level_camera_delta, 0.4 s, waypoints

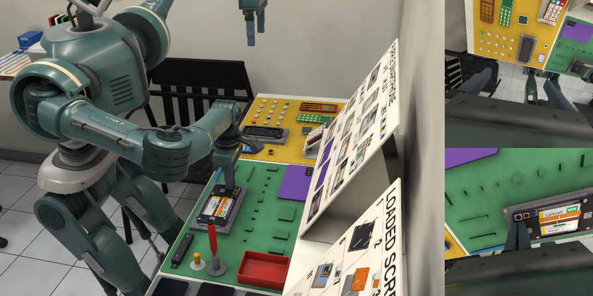R -27 726 1033, 0 100 0, -30 0 -96, 3. L 70 439 1368, 0 100 0, -29 0 -96, 110. Base. Camera 759, -3 51 86, 100 7 0

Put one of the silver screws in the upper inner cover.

R500502498500500500497 L500500500 B500500500
